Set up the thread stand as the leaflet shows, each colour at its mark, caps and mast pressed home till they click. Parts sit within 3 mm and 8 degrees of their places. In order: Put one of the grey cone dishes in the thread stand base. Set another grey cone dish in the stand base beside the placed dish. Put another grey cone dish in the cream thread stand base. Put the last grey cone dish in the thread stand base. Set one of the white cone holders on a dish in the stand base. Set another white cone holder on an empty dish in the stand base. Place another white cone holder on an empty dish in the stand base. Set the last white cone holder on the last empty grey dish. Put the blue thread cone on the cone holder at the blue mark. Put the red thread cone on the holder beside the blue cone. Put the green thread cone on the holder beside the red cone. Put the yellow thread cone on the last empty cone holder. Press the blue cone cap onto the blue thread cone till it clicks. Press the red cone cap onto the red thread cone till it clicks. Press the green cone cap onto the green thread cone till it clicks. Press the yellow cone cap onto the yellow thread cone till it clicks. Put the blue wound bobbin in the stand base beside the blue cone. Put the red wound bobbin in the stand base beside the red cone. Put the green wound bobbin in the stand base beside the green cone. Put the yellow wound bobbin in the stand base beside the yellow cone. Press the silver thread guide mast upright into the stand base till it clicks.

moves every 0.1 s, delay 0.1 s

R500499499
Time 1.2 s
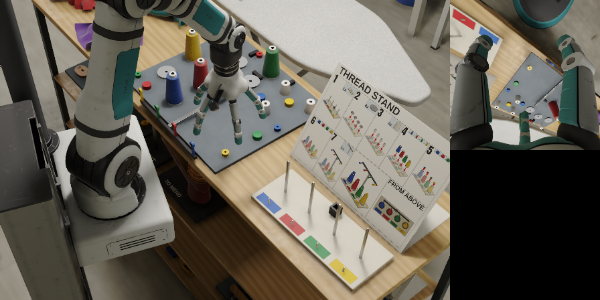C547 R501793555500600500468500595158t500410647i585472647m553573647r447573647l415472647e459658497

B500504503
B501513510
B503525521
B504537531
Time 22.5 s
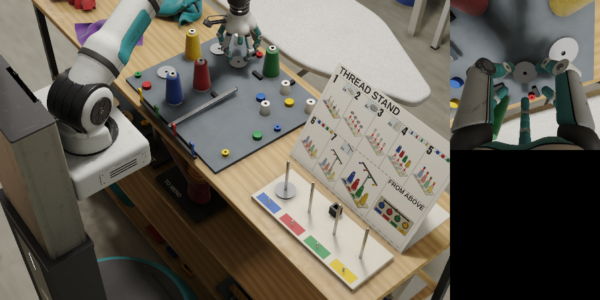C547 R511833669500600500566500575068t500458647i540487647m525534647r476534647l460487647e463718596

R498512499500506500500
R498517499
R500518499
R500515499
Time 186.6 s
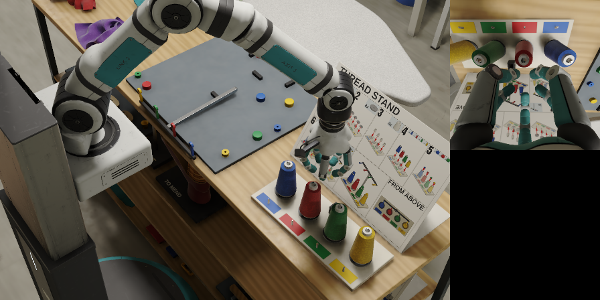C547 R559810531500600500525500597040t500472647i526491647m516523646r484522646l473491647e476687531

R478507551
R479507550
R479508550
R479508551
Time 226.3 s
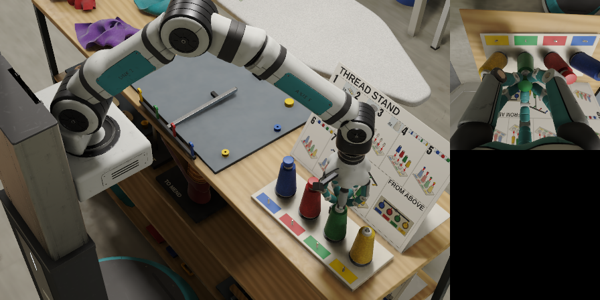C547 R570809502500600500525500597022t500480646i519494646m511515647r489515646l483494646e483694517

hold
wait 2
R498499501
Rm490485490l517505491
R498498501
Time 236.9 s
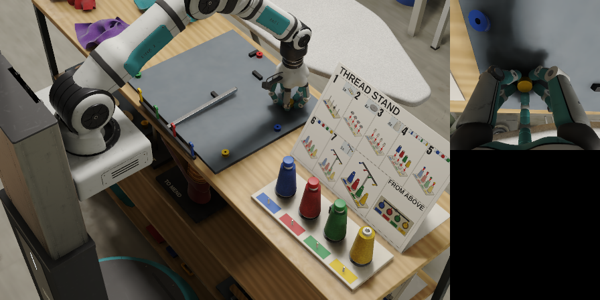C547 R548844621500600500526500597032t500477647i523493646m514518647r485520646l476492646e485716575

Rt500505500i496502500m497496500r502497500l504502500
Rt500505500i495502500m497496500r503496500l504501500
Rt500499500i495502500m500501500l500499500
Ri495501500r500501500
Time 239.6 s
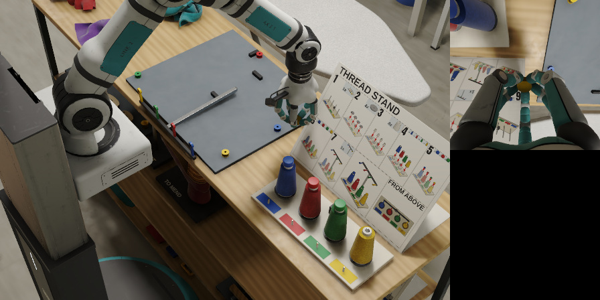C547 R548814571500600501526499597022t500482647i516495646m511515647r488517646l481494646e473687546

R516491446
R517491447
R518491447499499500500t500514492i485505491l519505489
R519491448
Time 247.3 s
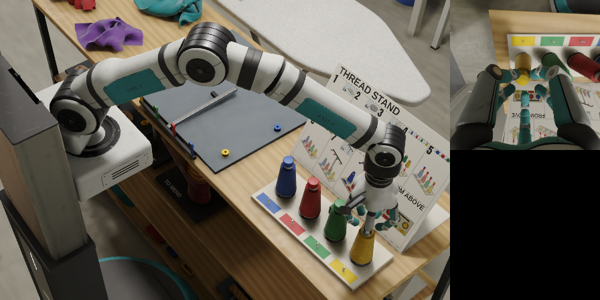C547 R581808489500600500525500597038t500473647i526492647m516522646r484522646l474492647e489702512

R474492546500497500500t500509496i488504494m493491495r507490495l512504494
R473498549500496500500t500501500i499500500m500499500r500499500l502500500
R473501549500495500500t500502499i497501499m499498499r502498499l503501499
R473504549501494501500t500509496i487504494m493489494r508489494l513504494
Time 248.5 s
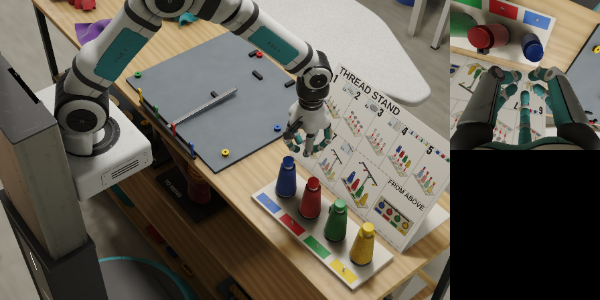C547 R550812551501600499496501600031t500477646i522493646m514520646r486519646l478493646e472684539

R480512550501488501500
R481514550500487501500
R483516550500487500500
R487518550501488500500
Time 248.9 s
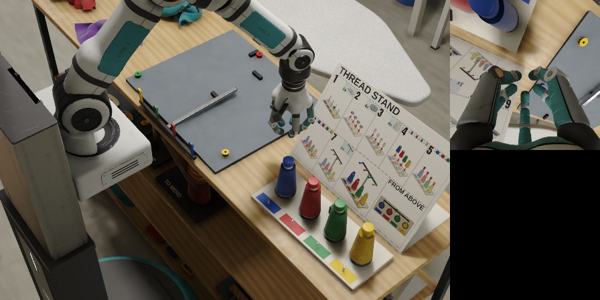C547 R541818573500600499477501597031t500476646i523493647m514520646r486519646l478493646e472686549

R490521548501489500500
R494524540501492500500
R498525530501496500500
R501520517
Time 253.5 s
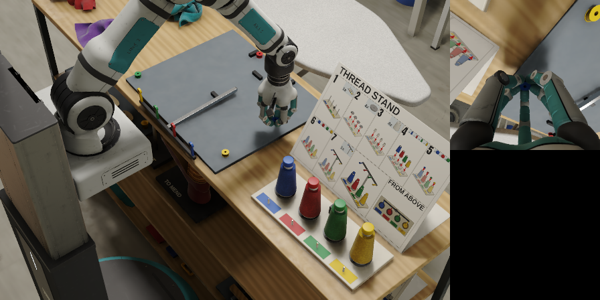C547 R535830589500600500464500593015t500485646i515495646m509513646r490513646l485495646e476693558

R483470453501500498500
R485473451501500498500
R488476449502500498500
R490478447502499498500
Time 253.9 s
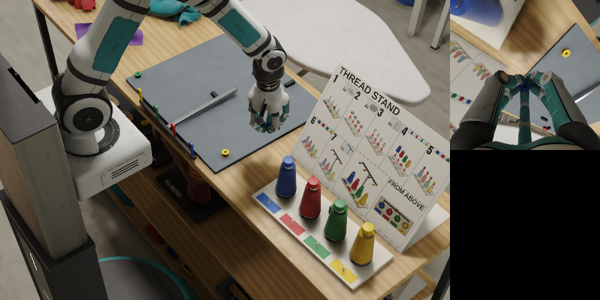C547 R529817569504600503464499593015t500485646i515495646m509513646r490513646l485495646e463680545

R493481446502499498500
R496486445501500498500
R500497445501500499500r508492494l512502494
R502509448501500499500
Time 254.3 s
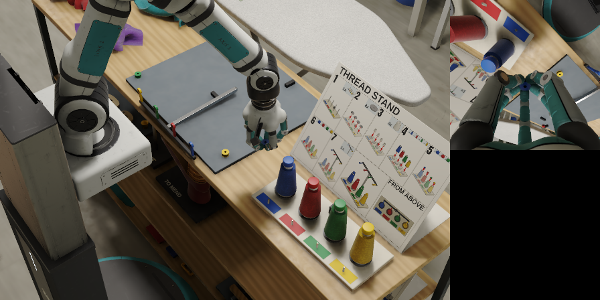C547 R526811543507600507463497593015t500485646i515495646m509513646r490513646l485495646e453674532

R504525456
R505537467
R504543479
R502541489
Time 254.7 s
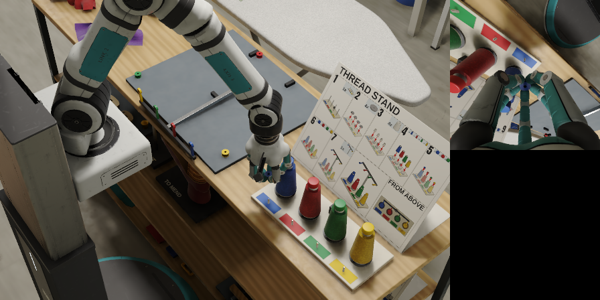C547 R528822529508599507463496593015t500485646i515495646m509513646r490513646l485495646e461677527

R499530496
R499518499
R499507499
hold
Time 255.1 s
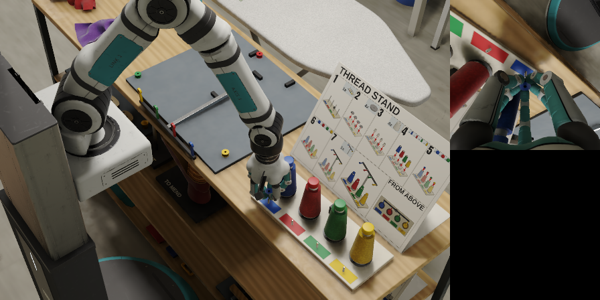C547 R529834527508599507463496593015t500485646i515495646m509513646r490513646l485495646e472684526

hold
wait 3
R499500501
hold
hold
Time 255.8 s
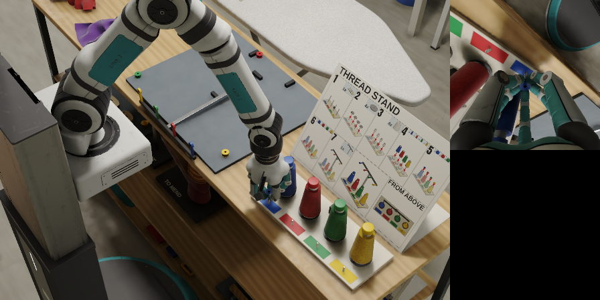C547 R529834527508599507463497593015t500485646i515495646m509513646r490513646l485495646e472684526

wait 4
R499505500
R499511500
R499514499
R500512499
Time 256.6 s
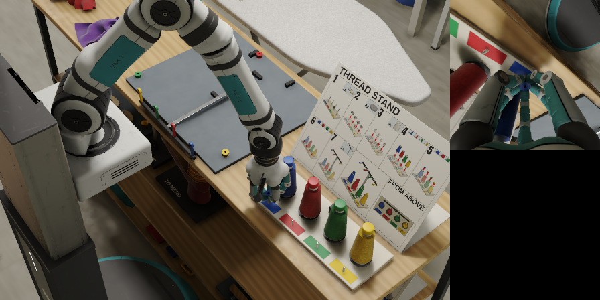C547 R529838527508599507463497593015t500485646i515495646m509513646r490513646l485495646e475686526

R499510500
R499507500
R499507500
R499506499
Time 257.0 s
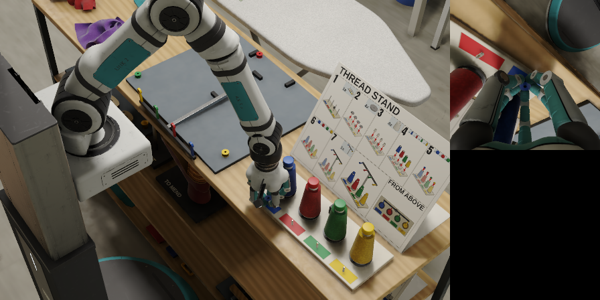C547 R529842527508599507463497593015t500485646i515495646m509513646r490513646l485495646e478688525

hold
hold
hold
Rt500504498i494502497m496496497r504496497l506502497
Rt500501500i499500500m500499500r501500500l501500500
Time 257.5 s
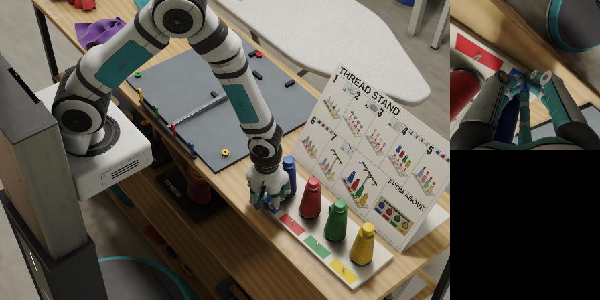C547 R529843527508599507463497593015t500485646i515495646m509513646r490513646l485495646e479689525

Rt500499500i501500500m501500500r500501500l499500500
R499500500m501500500
Rt500499499i501500499m501501499r500500499l500499499
Rt500499499i502499500r500501499l499499499
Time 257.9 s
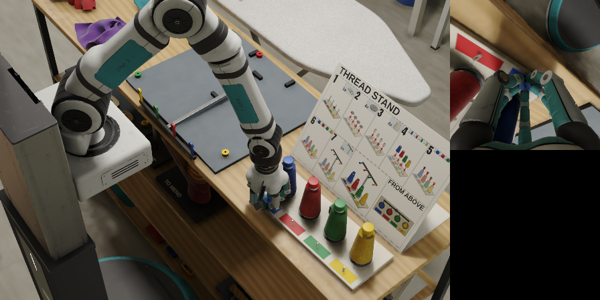C547 R529843527508599507463497593018t500484646i516495646m510514646r489514646l483495647e479689525

Rt500494500i506498501m503504500r497504500l496498500
Ri507498501r497505500l495498500
Rt500495501i508498502
Ri508498502r499501501
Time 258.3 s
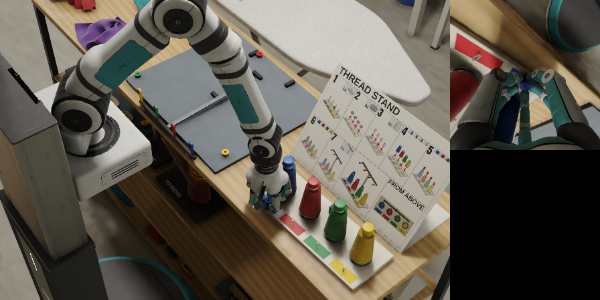C547 R529843527508599507463497593027t500479646i519494645m513517646r487518646l479493646e479690525

hold
Ri507498502
Rt500498501m500501500
Ri502500501
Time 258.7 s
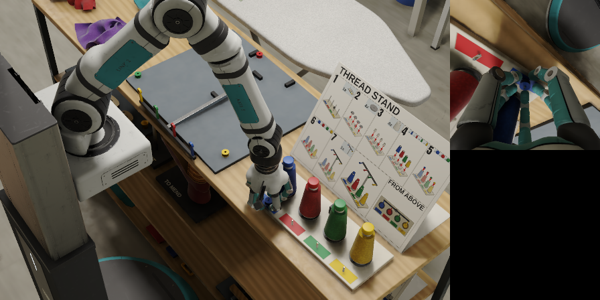C547 R529843527508599507463497593029t500478646i525492647m513518646r486518647l478493646e479690525

Ri497501500
R499495499t500497501i497501499m501501500r500501500l499500500
R499487499t500496501
R499472500t500498500
R499457500t500501500
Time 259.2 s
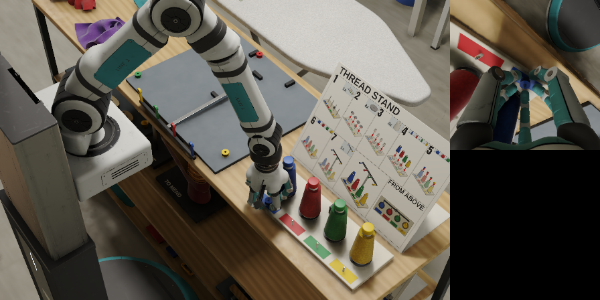C547 R529840527508599507463497593032t500475647i523493646m514519646r486519647l477493646e475686526

R499447501
R499444504
R499448512
R500457524
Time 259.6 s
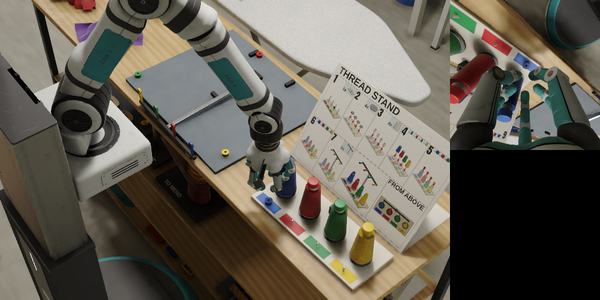C547 R529818529508599507463497593032t500476647i523493646m514519646r486519647l477493646e457675527

R500471536
R500486548500500501500
R500498554499500501500
R500504556
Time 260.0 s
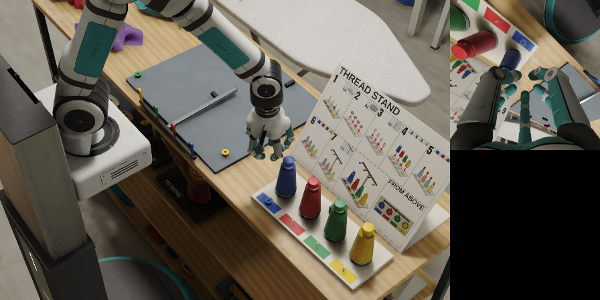C547 R528807543508600506463497593032t500476647i523493646m514519646r486519647l477493646e452673532

R500507556500500501500
R500508556
R500508556500500501500
R499508555500500501500
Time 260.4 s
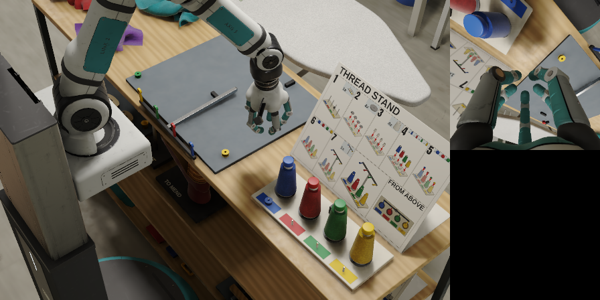C547 R529810567506600505464498593032t500476647i523493646m514519646r486519647l477493646e456676541

R499508555500500501500
R500508555500500501500
R500508555500500501500
R500508555500500501500
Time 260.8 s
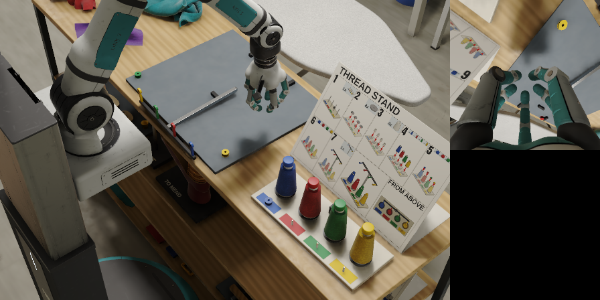C547 R528814591505600503464499593032t500476647i523493646m514519646r486519647l477493646e461681552

R500507555500500501500
R499507555500500501500
R500507555500500501500
R500508555500500501500
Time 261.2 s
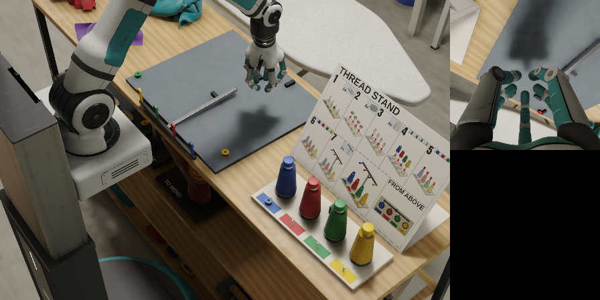C547 R528818615503600502464499593032t500476647i523493646m514519646r486519647l477493646e466689565

R500508555500500501500
R500508554500500501500
R500507554500500501500
R500507555
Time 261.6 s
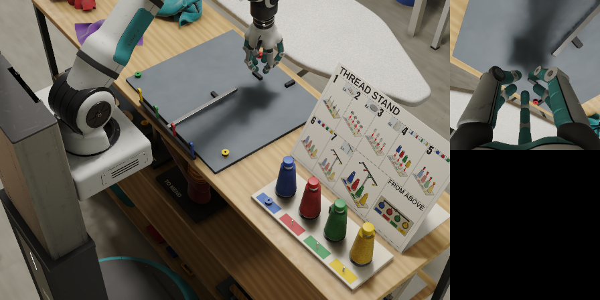C547 R528821640501600500464500593032t500476647i523493646m514519646r486519647l477493646e469701579

R500508555
R500510554500500500500
R500512549
R500515542
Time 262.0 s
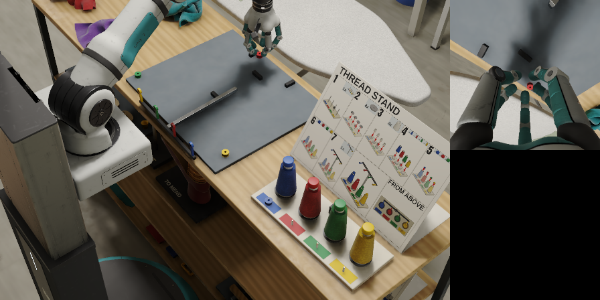C547 R528825664500600499464501593032t500476647i523493646m514519646r486519647l477493646e471719592

R501516530
R500514516
R500509505
hold
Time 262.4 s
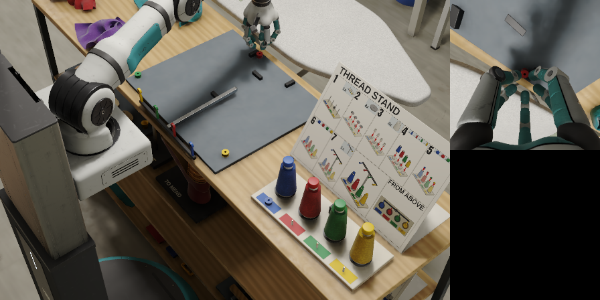C547 R528833678500600499464501593032t500476647i523493646m514519646r486519647l477493646e471737599

hold
hold
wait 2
R501498498
hold
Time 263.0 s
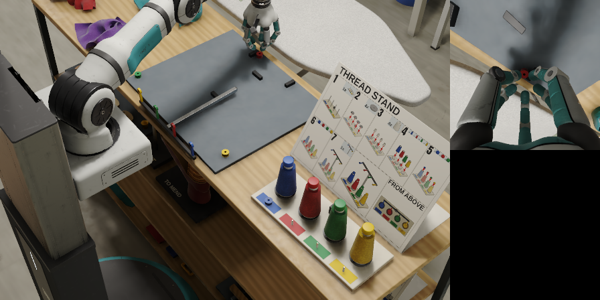C547 R528834678500600500464501593032t500476647i523493646m514519646r486519647l477493646e471738599

hold
hold
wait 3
R500501496500494501500
R501505495500488501500
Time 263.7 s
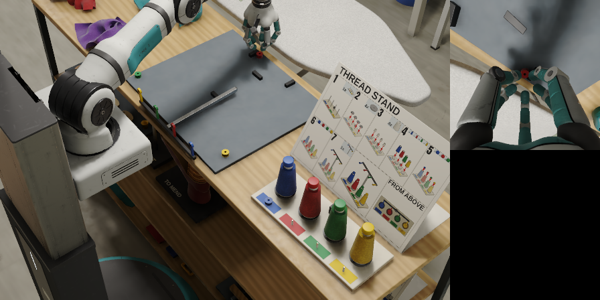C547 R528834677500600500461500592032t500476647i523493646m514519646r486519647l477493646e471738599

R502509495501486500500
R501511495501487500500
R500514496500492500500
R500516498
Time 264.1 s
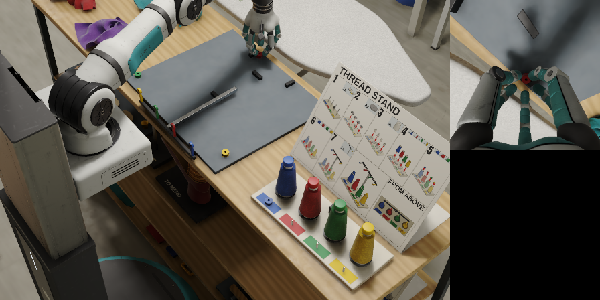C547 R529839676500600500446500584032t500476647i523493646m514519646r486519647l477493646e472740599

R499514499
R499509499
R500509497m500502502
Rt500504499i497501500m499501502r502497499l503501500
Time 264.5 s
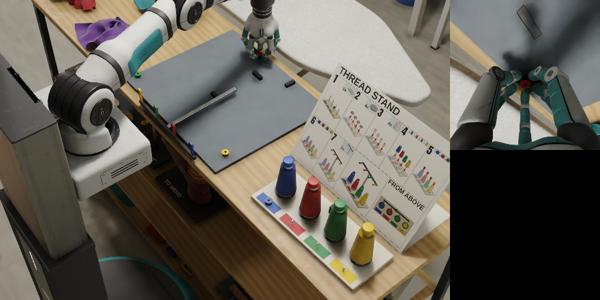C547 R528842677500600500445499584030t500476647i523493646m513517644r486519647l477493646e473743599

R501507497t500506500i494502501m498499503r504494500l506502501
R501507497499500499500i491503500m496496503r505493500l509503500
Rt500505500i495501500m495495503r503496500l505502500
Rt500506499i494502499m495496502r500501499l506502499
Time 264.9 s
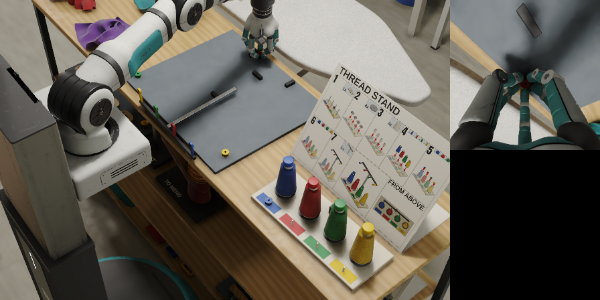C547 R529842677499600501445499584020t500482647i517495647m511513644r488515648l483495647e473744599

Rt500505500m498500502l504501500
Rt500501500i498501499r503498499l502501499
Rt500502498i494502497m498499499r506493497l507502496
Rt500503497i493502496m497497498r507491496l508503495
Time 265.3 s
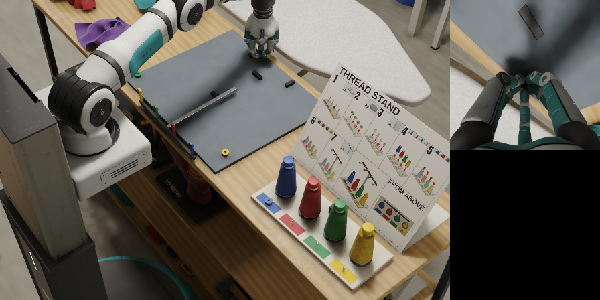C547 R529842677500600500445500584014t500486647i514496646m508510645r489514647l484495647e473744599

Rr505494497
Rr504497498
hold
Rr504496497
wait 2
Rt500501500i497501498m497499499r503497498l504501498
Rt500496501i502500500m500503501r500502500l498500500
Rt500490502i509498501m504508502r496507501l492498501
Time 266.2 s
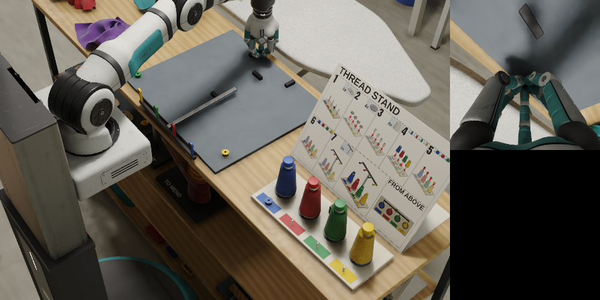C547 R529842677500600500445500584010t500488645i512496645m509509644r492511645l487496645e473743599

Rt500489502i511497502m505510503r494509502l490497502
Rt500492501i509497501m507511503r494509502l489496502
Rm508512505r495509503
Rm509514505r498505501l498499500
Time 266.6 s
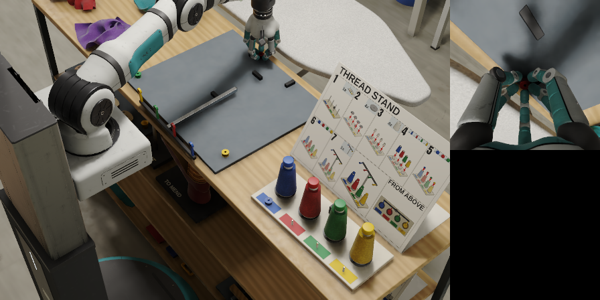C547 R529843676500600500445500584024t500477647i522493646m509512642r486518646l478493646e473744599

Rm510515506r500501500
Rm510516507r501499500
Rm511517508r501498500
Rm512518509
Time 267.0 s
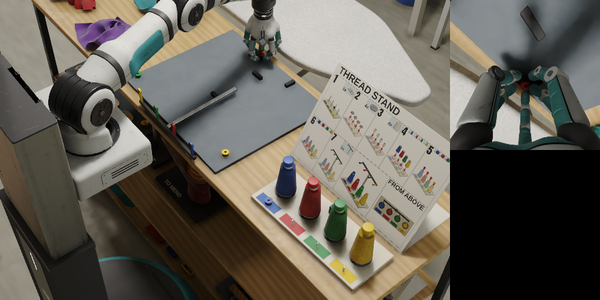C547 R530843676500600500445500584028t500476647i523492646m510513642r486521647l477492646e473744599

Rm513519509
Rm514520510
Rm515521510
Rm515522510
Rm516523509
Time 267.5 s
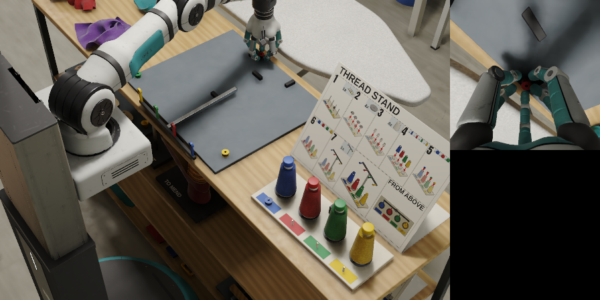C547 R530842676500600500445500584028t500476647i523492646m511514644r486519647l477492646e473744599

Rm517524509
Rm517525509
Rm518526509
Rm519527509
Rm519528509
Rm520529509
Rm521530509
Rm521531509
Rm522532508
Rm522532508
Rm522533508
R493502500m522533508
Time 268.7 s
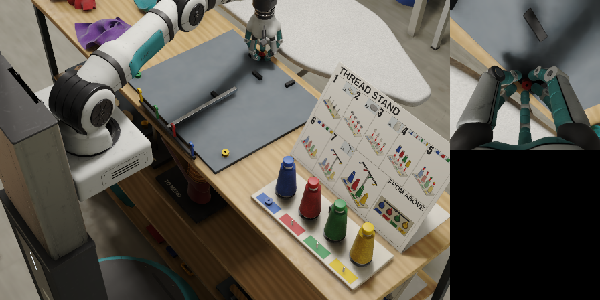C547 R531842676500600500446500584029t500476647i523492646m512516645r486519647l477492646e473743599

R493494500m523534507
R494481501500499500500
R495466501
R499458500500497500500m494492498
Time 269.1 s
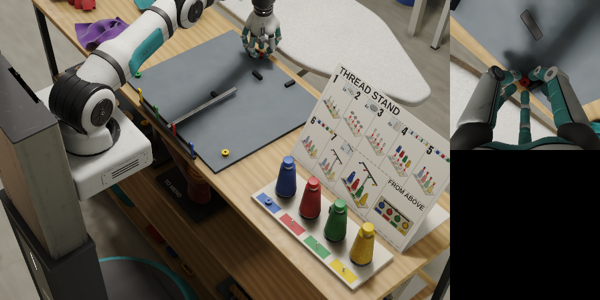C547 R529839676500600500445500583049t500476647i523492646m529541653r486519647l477492646e472740599

R500466498500494500500m484476495
R501486498500493500500m483475494
R500508499500494500500m489484495
R500519500
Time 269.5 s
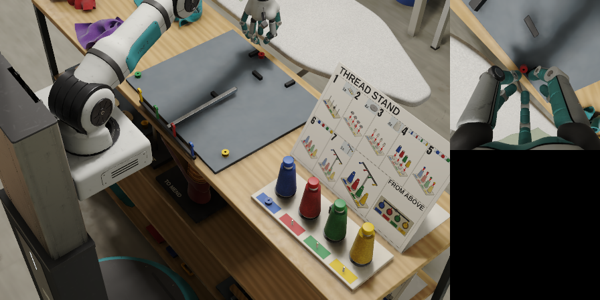C547 R529827676500600500438500579036t500476647i523492646m518525648r486519647l477492646e471734598

R499518499500499500500m497496499
R499510498
hold
hold
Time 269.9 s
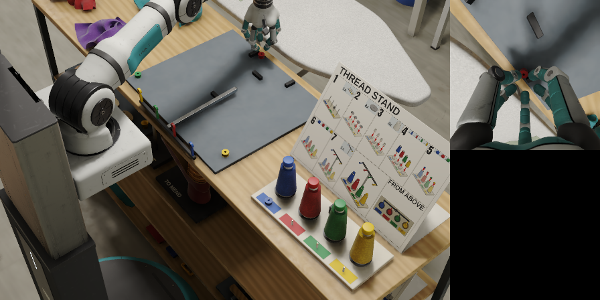C547 R529833677500600500437500577032t500476646i523492646m514520646r486519647l477492646e472737598

hold
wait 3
R501502498500498500500
R502506497500497500500
R503510497500497500500
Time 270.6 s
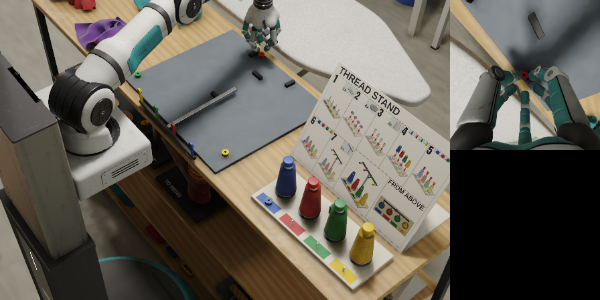C547 R529834676500600500435500576032t500476646i523492646m514519646r486519647l477492646e472738598

R503511497500497500500
R501514497500498500500
R500515498
R499513499
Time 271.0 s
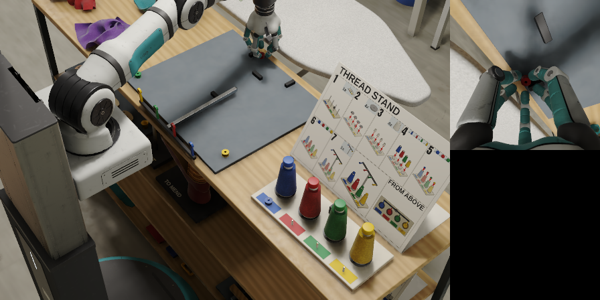C547 R530841676500600500433500574032t500476646i523492646m514519646r486519647l477492646e473743599

R499511499
hold
Rt500501500i499500500r501498500
Rt500505500i496502500m498502502r503496500l504501500
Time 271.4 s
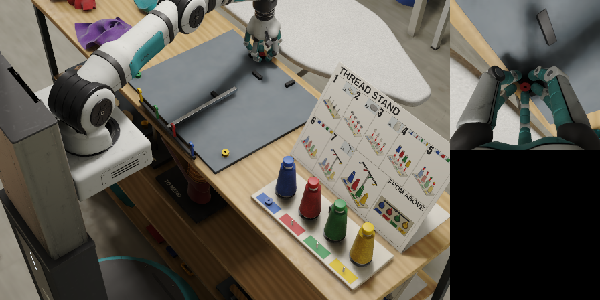C547 R531843676500600500433500574028t500476647i523492646m513514644r486519647l477492646e473745599

Rt500508500i492503500m496499502r505493500l507503500
Rt500506500i490503500m495497502r503495499l510503500
Rt500505500i495501500m498501502r504495499l504502500
Rt500501500i497501500l501500500
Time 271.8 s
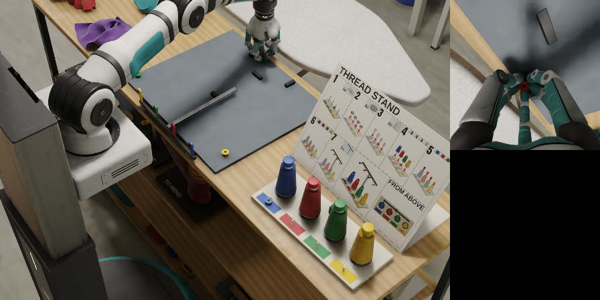C547 R530844676500600500433500574017t500483647i516495647m510511646r489514647l482494647e473746599

Rt500504498i496501497m497499498r504496498l505501497
Rt500507496i492503495m494495496r506492495l510503495
Rt500509495i489504493m492493494r508490493l512504493
R499500498i490503494
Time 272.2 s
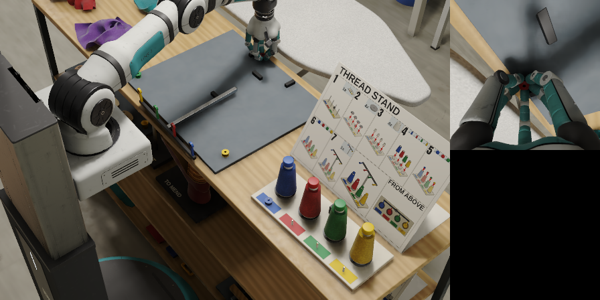C547 R530844676500600500433500574015t500484646i514496646m510510645r490513647l483495646e473745599

hold
hold
R499491498
R500482495
